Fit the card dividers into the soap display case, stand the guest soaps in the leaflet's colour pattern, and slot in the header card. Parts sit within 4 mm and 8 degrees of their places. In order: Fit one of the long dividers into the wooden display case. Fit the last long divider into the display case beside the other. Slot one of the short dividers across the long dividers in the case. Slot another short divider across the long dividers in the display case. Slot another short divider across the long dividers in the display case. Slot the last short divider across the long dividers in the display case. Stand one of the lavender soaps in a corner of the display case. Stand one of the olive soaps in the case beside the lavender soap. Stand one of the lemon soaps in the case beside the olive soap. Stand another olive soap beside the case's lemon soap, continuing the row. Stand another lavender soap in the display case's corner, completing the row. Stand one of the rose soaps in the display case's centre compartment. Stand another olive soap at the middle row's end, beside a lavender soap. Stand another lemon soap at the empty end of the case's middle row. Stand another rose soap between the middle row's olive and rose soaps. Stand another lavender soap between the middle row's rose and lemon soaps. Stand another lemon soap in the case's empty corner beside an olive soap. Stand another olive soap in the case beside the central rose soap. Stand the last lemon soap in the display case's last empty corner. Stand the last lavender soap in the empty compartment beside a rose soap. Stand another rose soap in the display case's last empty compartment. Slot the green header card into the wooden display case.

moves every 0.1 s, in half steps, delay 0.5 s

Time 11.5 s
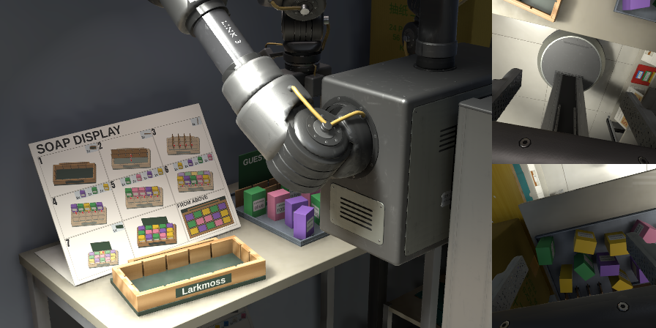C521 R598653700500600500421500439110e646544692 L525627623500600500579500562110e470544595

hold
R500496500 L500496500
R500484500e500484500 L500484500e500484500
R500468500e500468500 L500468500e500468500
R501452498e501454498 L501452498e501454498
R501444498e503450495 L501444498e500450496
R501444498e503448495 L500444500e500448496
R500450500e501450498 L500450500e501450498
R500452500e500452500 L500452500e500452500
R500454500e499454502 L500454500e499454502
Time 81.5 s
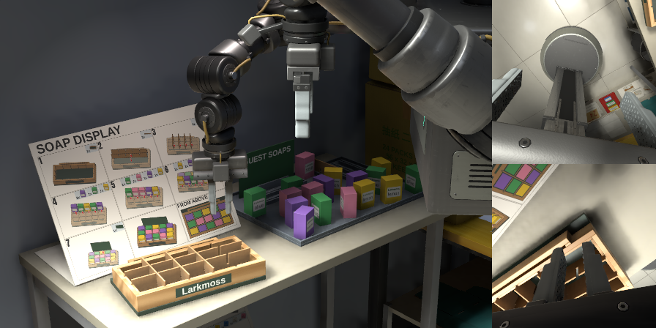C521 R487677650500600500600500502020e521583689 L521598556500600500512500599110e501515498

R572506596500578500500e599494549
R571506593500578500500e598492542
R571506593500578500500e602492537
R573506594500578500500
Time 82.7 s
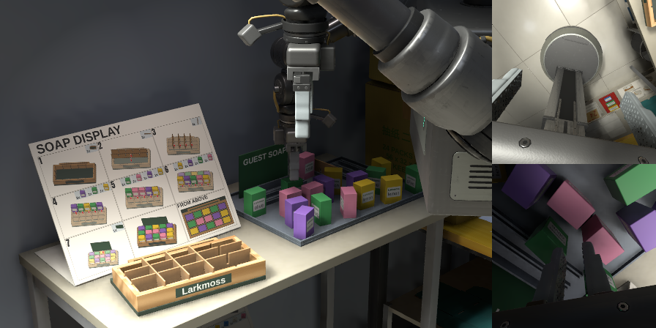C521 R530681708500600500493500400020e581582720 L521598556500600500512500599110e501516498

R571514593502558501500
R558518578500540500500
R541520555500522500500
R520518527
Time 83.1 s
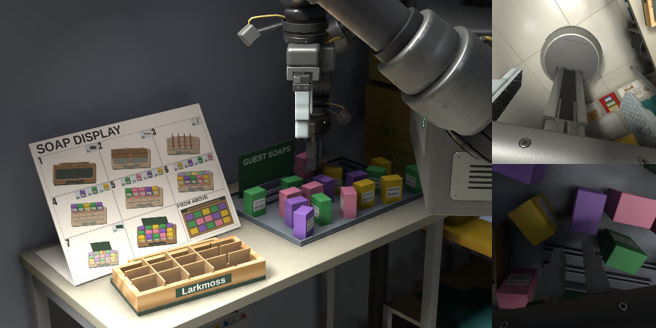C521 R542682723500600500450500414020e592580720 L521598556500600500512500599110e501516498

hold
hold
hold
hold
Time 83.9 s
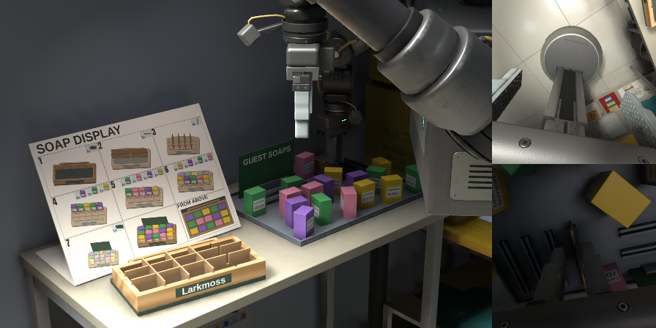C521 R556687742500600500422500438020e599579720 L521598556500600500512500599110e501516498

R503528499
R503534499
R502530501
hold
hold
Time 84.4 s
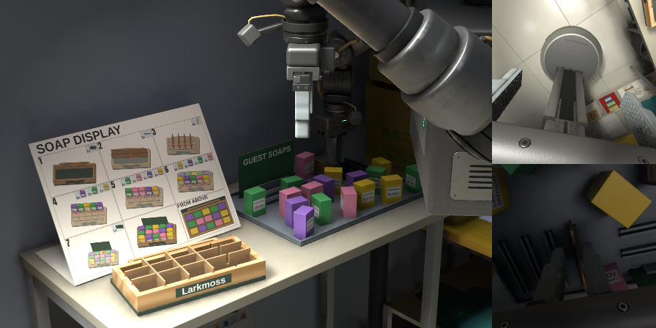C521 R556688742500600500422500438020e599579720 L521598556500600500512500599110e501516498

hold
hold
hold
hold
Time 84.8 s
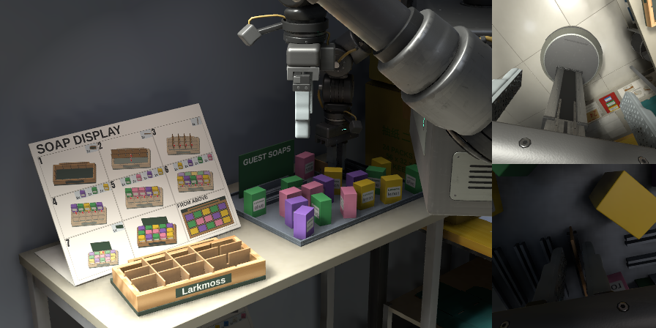C521 R556693742500600500422500438020e596581720 L521598556500600500512500599110e501516498

hold
hold
R500498500
hold
hold
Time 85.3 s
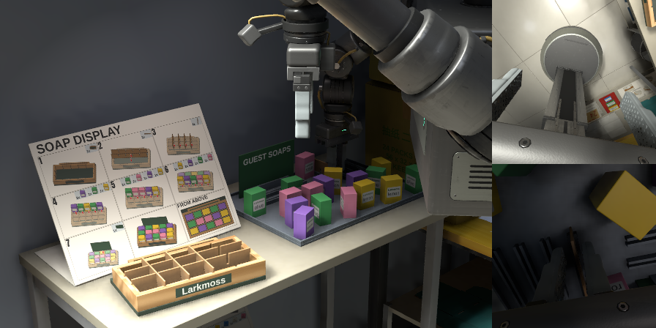C521 R556694742500600500422500438020e596581720 L521598556500600500512500599110e501516498

R500500500500500500480
hold
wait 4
R501498498
R501488498
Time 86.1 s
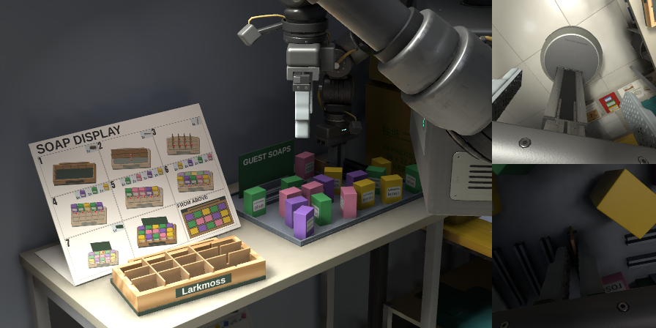C521 R556693742500600500422500438002e596581720 L521598556500600500512500599110e501516498

R500474500
R498450499
R499430497
R501404498
R498392495e542484495
R490398484500498500500e534492494
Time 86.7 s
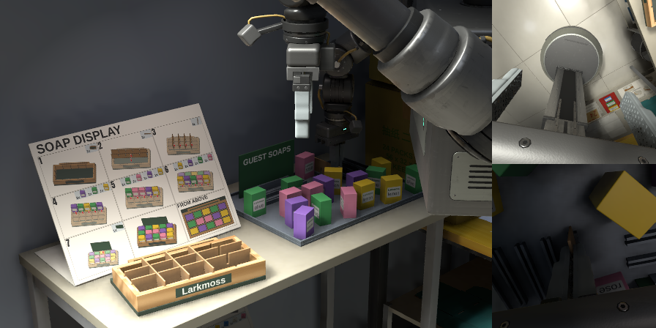C521 R556692742500600500422500438002e596581720 L521598556500600500512500599110e501516498

R478420467500492500500
R459446441498472499500
R444468421499450497500
R435488408499432497500
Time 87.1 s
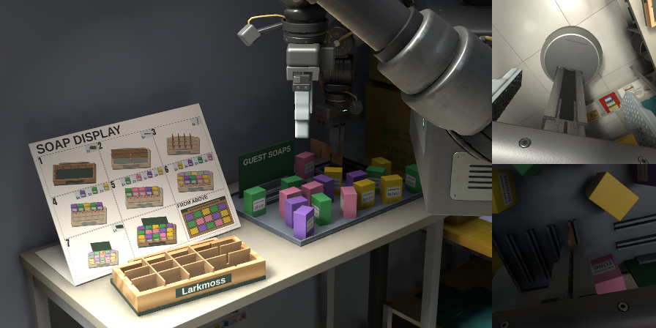C521 R556678742500600500422500438002e603577720 L521598556500600500512500599110e501516498

R433500407500424500500
R434508405500420500500
R438512407500420500500
R438512407498420499500
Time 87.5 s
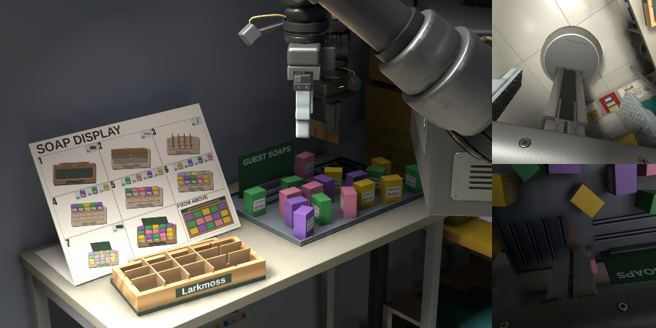C521 R551663735499600500429500429002e607576719 L521598556500600500512500599110e501516498

R436512406498420499500
R435512408500420500500
R435512408500420500500e409510490
R436514406500420500500e401504484
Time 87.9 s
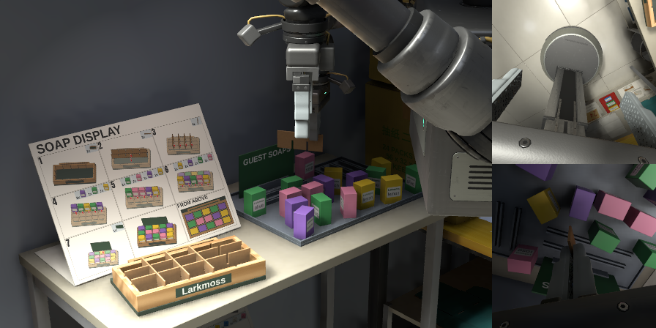C521 R538663717500600501472501404002e598577720 L521598556500600500512500599110e501516498

R436512406500420500500e393492478
R438512407500420500500e392484471
R437510408500420500500e391480464
R437512408500420500500e394490457
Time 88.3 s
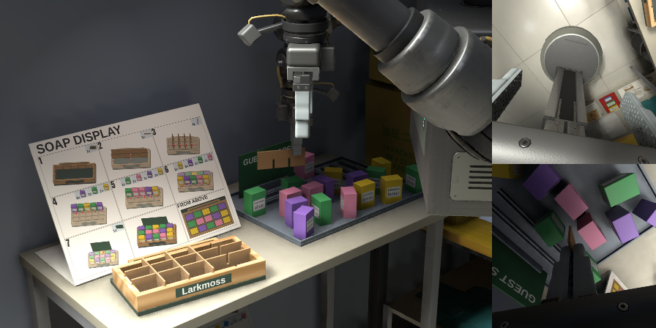C521 R526666699500600500525500403002e582580720 L521598556500600500512500599110e501516498

R438514411500422500500e399498452
R439512409500422500500
R437512408500420500500
R435510408500420500500
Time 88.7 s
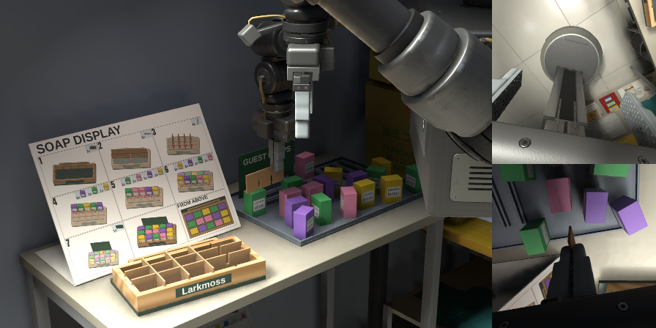C521 R514668682500600500571500430002e562579716 L521598556500600500512500599110e501516498

R437514408500420500500
R435516408499422502500
R437518408499428502500
R444522418499446502500e431508421
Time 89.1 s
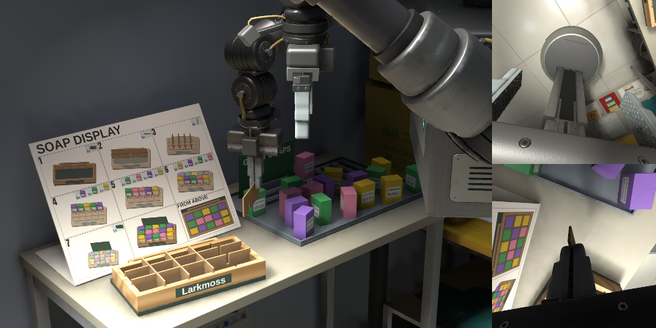C521 R501671662500600501598500482002e537579704 L521598556500600500512500599110e501516497

R455526432500466500500
R472526460500486500500
R487524481
R495512496
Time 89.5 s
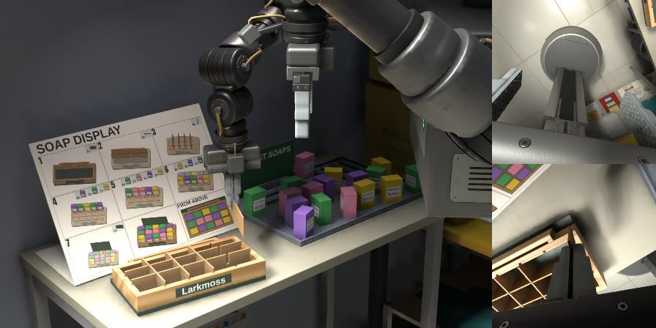C521 R488674644500600500594500533002e521581689 L521598556500600500512500599110e501516497

hold
hold
hold
R501500498
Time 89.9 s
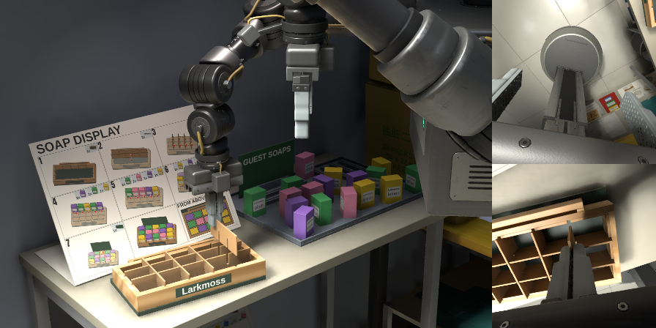C521 R482679635501600500588499547002e513583679 L521599556500600500512500599110e501516498

hold
hold
R502502501
hold
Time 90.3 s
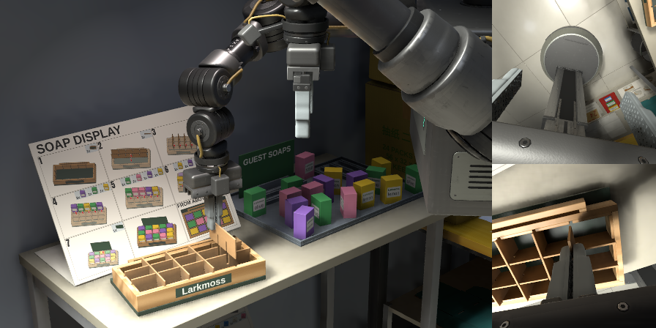C521 R482680635500600500588500547002e513583679 L521598556500600500512500599110e501516498

hold
hold
hold
R500500500
R500502500
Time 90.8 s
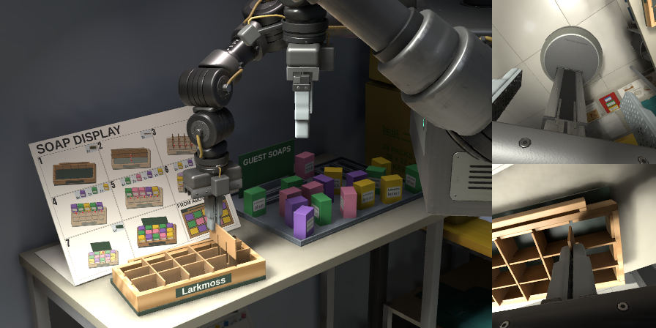C521 R482680634500600500588500547002e513584679 L521598556500600500512500599110e501516498

R500506500
R500510500
R500512500
R500512500
R500512500
R502512501
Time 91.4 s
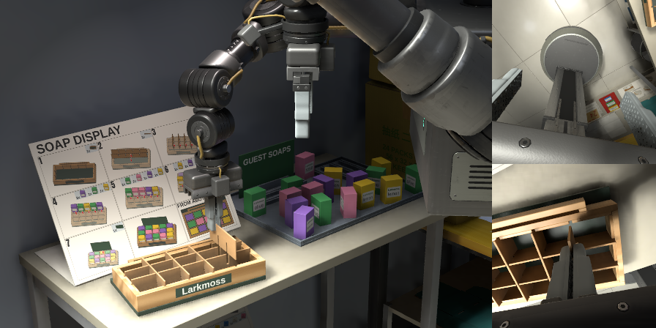C521 R482680634500600500588500547002e513584679 L521598556500600500512500599110e501516498

R502514501
R500514500
R500514500
R500512500
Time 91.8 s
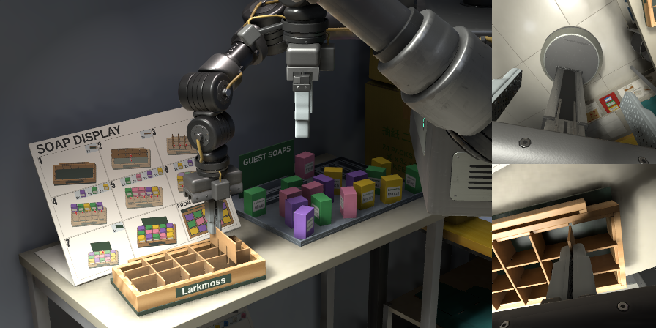C521 R482682634500600500588500547002e513585679 L521598556500600500512500599110e501516498

R500512500
R500512500
R500512500
R500512500
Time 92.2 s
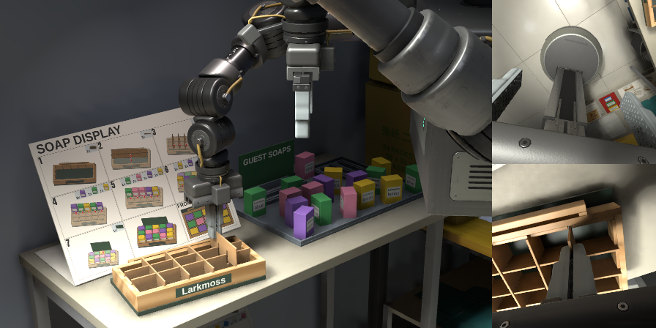C521 R482685635500600500588500547002e513587679 L521598556500600500512500599110e501516498

R500512500
R500512500
R500512500
R500512500
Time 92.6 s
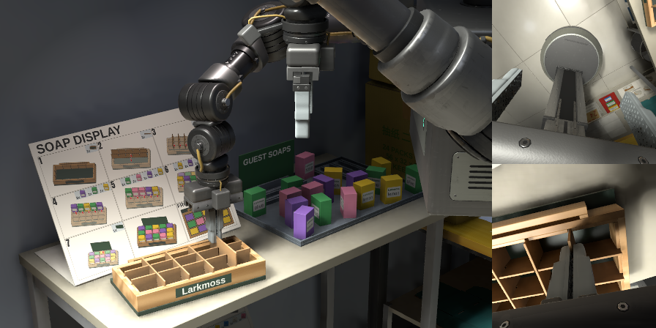C521 R482687635500600500588500547002e513589678 L521598556500600500512500599110e501516498

R500512500
R501508498
hold
hold
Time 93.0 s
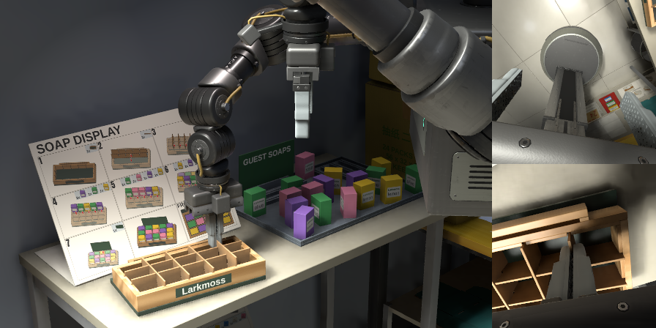C521 R482690635500600500588500547002e513591678 L521598556500600500512500599110e501516498

R500502500500498500540
R500502500500498500540
R500502500500500500540
R500502500502500501540
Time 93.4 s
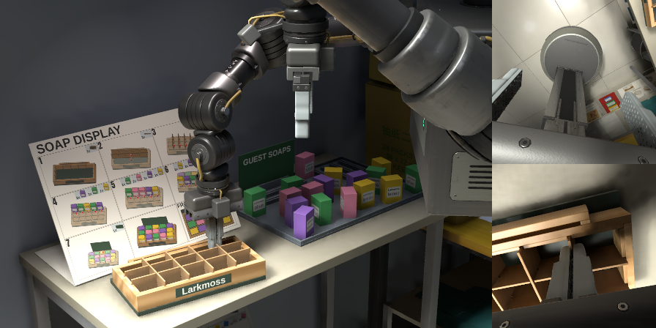C521 R482692635500600500588500547002e513592677 L521598556500600500512500599110e501516498

R500500500500500500532
R502498501500500500500
hold
hold
R500498500
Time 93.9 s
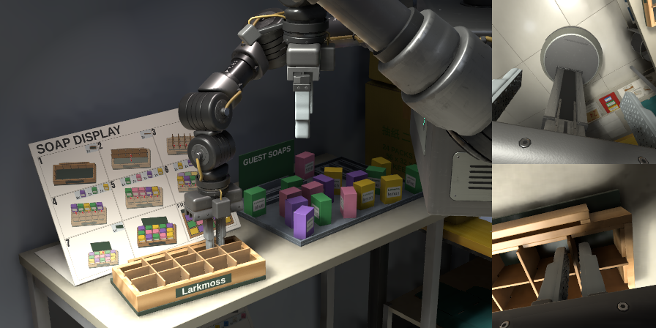C521 R482692635500600499588500548020e513592677 L521598556500600500512500599110e501516498

R498488499
R500474500
R506458505
R516450517
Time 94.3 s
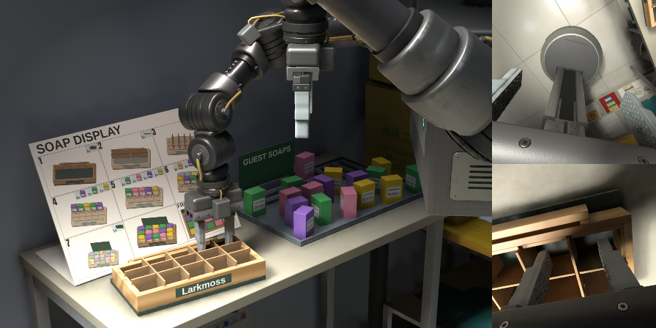C521 R482692635500600500588500547052e513592678 L521598556500600500512500599110e501516498

R539450538
R561460562e553468571
R582474583e571472584
R593486593
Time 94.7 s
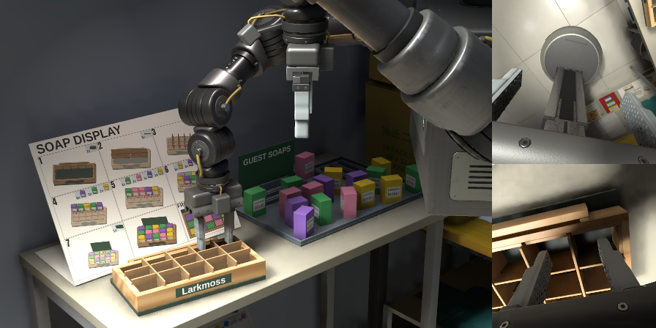C521 R482689635500600500588500547052e513591678 L521598556500600500512500599110e501516498

R600492598
R598496597
R596500596
R595502594
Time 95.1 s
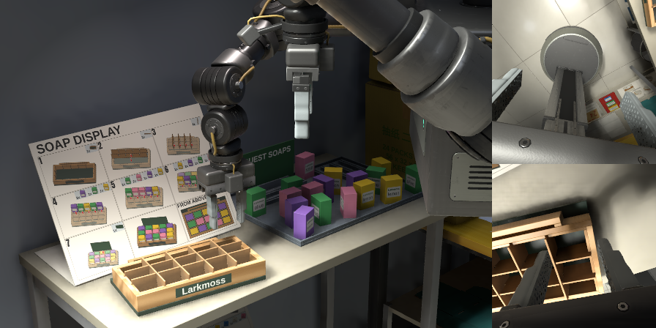C521 R490680643500600500588500547052e519585687 L521599556500600500512500599110e501516498

R589506588
R577510576
R554516554
R532518531
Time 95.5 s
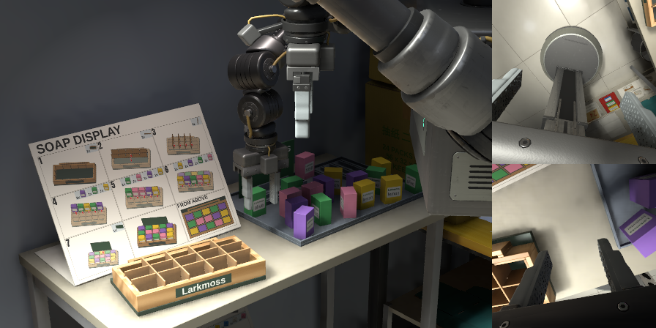C521 R511679664500600500588500548052e543582708 L521598556500600500512500599110e501516498

R512512512
R503506504
hold
hold
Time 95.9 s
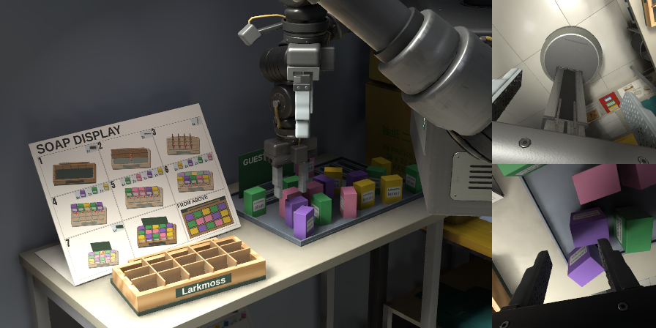C521 R525680678500600500588500548052e560582715 L521598556500600500512500599110e501516498

hold
R497504501502502501500
R495510502502504501500
R495518502
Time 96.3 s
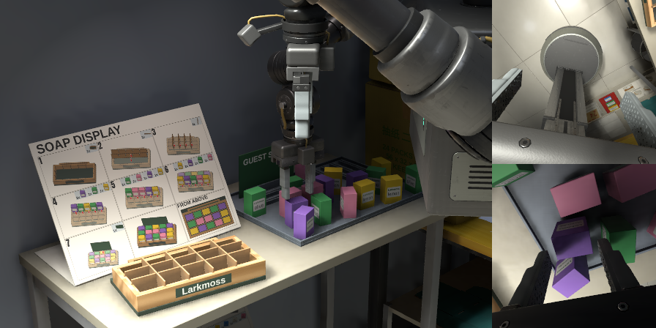C521 R527682681500600500588500548052e566583717 L521599556500600500512500599110e501516498

R499522502
R500524500e492504498
R502522501
R500514500
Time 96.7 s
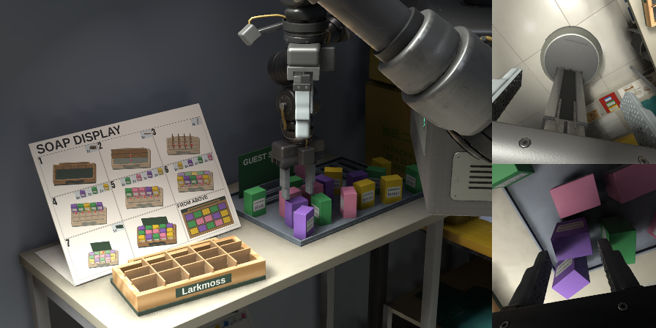C521 R527683681500600500588500547052e565583717 L521598556500600500512500599110e501516498

hold
hold
hold
hold
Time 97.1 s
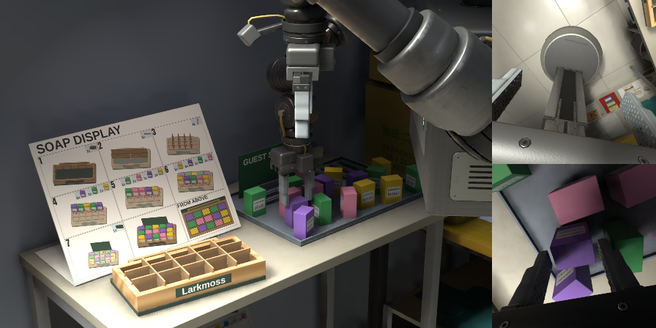C521 R527687681500600500589500546052e564584716 L521598556500600500512500599110e501516498

hold
R498498499
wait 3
R500500500500500500495
hold
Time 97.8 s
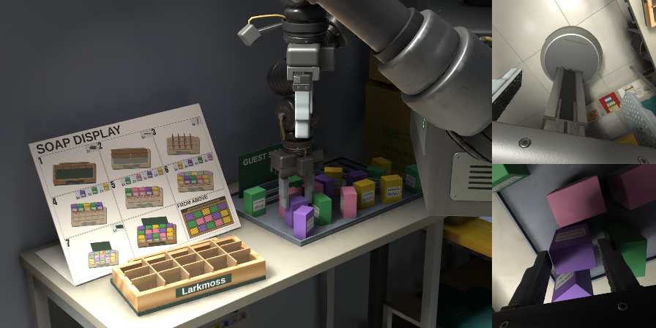C521 R527688681500600500589500546052e564585716 L521598556500600500512500599110e501516498

hold
R500500500500500500495
hold
R500500500500500500495
hold
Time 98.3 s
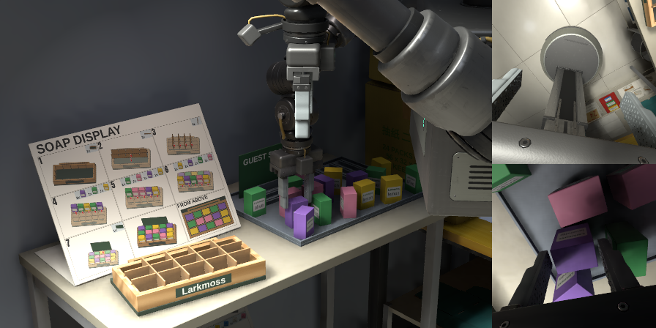C521 R526688681500600500589500546049e563584716 L521598556500600500512500599110e501516498

hold
R500496500
R501484498
R501468498
R501450498
R497438496
R481442484
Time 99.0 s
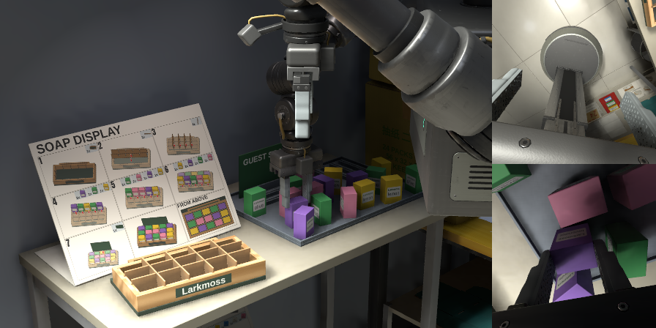C521 R526688681500600500589500546043e563585716 L521598556500600500512500599110e501516498

R462456469
R429472444
R403482424e381486453
R383488410
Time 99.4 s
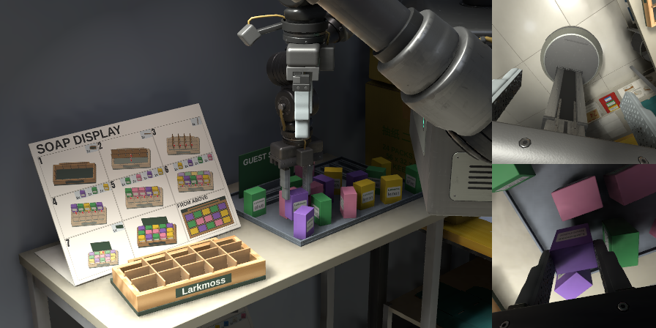C521 R526681681500600500589500546043e565582717 L521598556500600500512500599110e501516498

R379490405500498500500
R380494403
R381494404
R383494405
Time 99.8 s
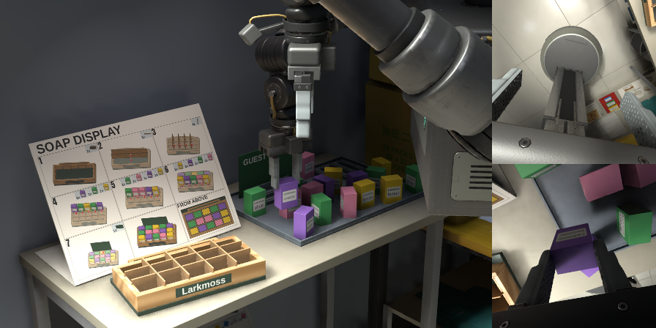C521 R518674674500600500589500546043e558579715 L521598556500600500512500599110e501516498

R381494406e403494392
R379494405
R379494405501498503500
R380494403
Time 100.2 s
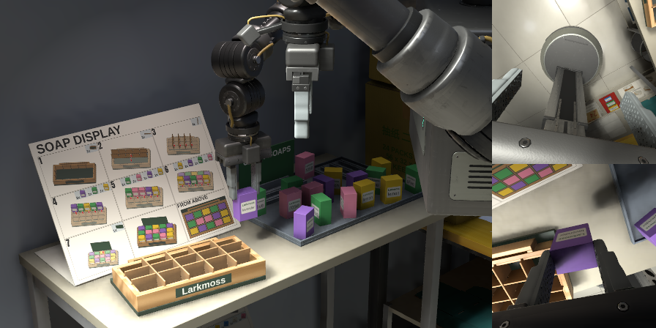C521 R495672656501600500588499547043e533578701 L521599556500600500512500599110e501515498

R382496407
R388500414
R401506424
R428512446
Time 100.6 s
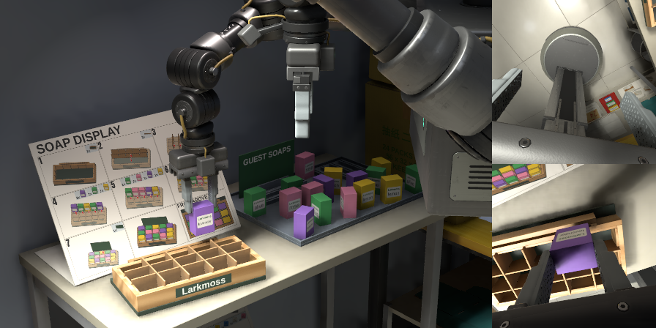C521 R472671638501600500589499547043e513578680 L521598556500600500512500599110e501516498

R456516466
R481512489
R494506499
hold
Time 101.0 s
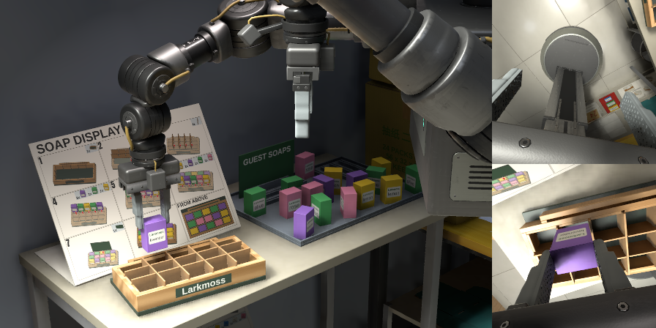C521 R450671620501600500588499547043e500579652 L521598556500600500512500599110e501516498

hold
hold
R503504499
R504512500498500499500
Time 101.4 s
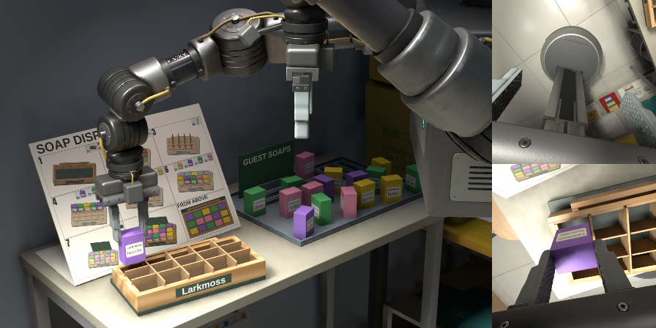C521 R442674614500600500588500547043e497583633 L521598556500600500512500599110e501516498

R504530502
R503546504
R502552501
R500546500
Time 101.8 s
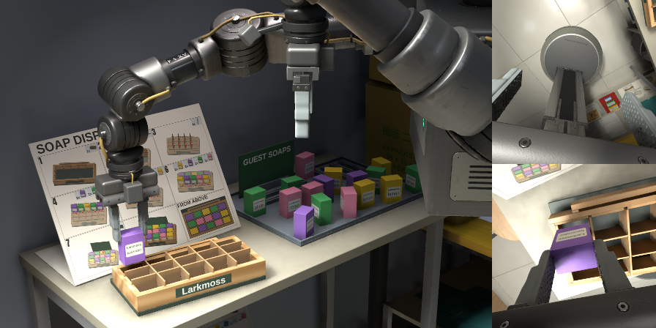C521 R442674614500600500588500547043e497583633 L521598556500600500512500599110e501516498

R498536499
R500524500
R500514500
hold
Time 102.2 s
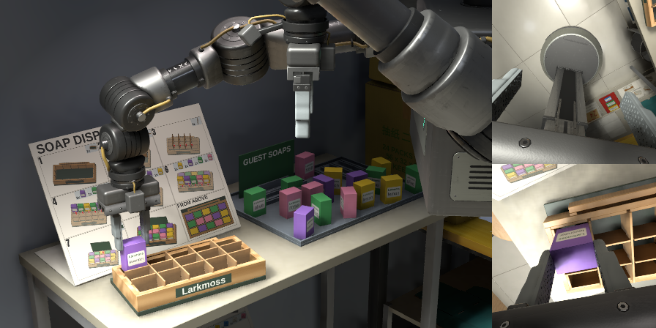C521 R443680614501600499588500547043e497587632 L521598556500600500512500599110e501516498

hold
hold
hold
R500500500500500500510
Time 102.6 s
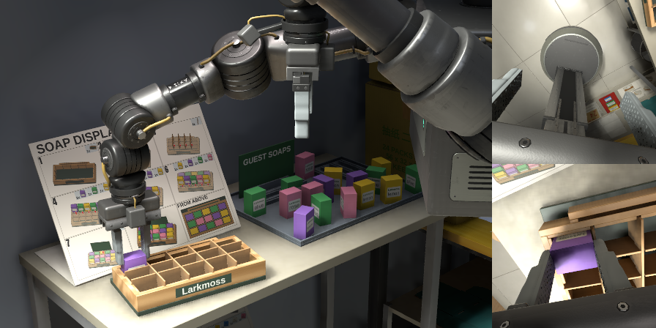C521 R443687614500600499588500547043e498593629 L521598556500600500512500599110e501516498

R500500500500500500508
hold
hold
R502492501
R503478499
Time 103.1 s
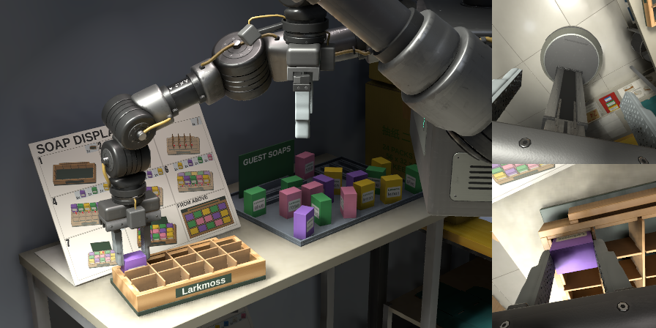C521 R443687614500600499588500547043e498593628 L521598556500600500512500599110e501516498

R508462506500498500500
R519450516
R543454536500484500500
R572464558500464500500e520446636
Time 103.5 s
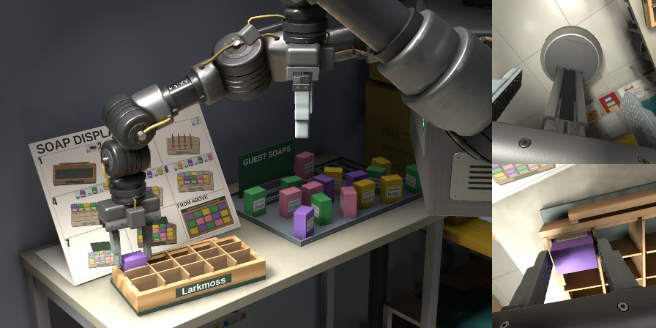C521 R442687614500600499588500547051e498593628 L521598556500600500512500599110e501516498

R596480578498444499500e535456651
R612492590499430497500e550462647
R615502598499422497500
R610504605501418498500
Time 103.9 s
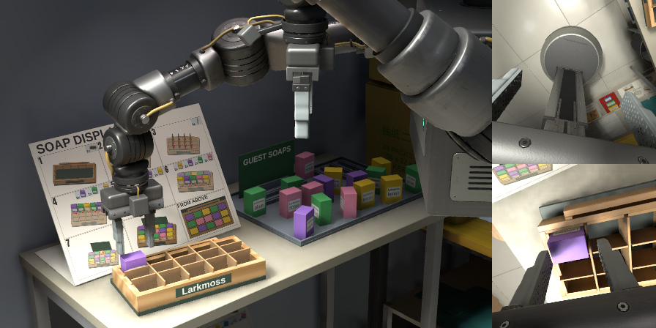C521 R445680616500600499588500548051e497588635 L521598556500600500512500599110e501516498

R603506610501420498500
R596506616501420498500
R589508621501420498500
R582506627500420500500
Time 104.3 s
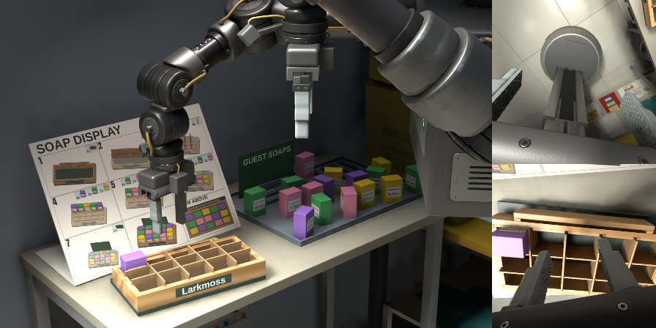C521 R465676633500600500558500581051e506578669 L521598556500600500512500599110e501516497

R576506631500420500500e601498592
R569506634500418500500e607510583
R562508631501424498500e601516572
R557514624500434500500e594516558
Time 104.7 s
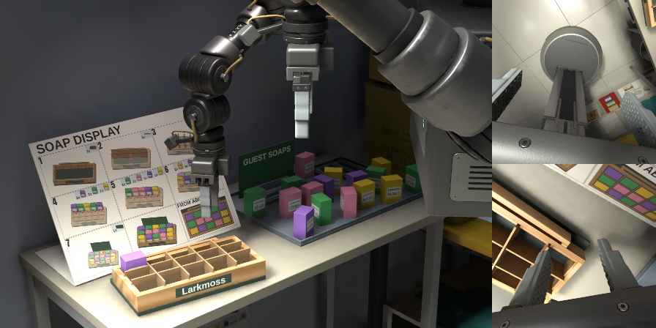C521 R483677655500600500508500600051e521575690 L521598556500600500512500599110e501516497

R545516601500452500500e576518540
R531520570500472500500e546516524
R518518537e524516511
R507510514
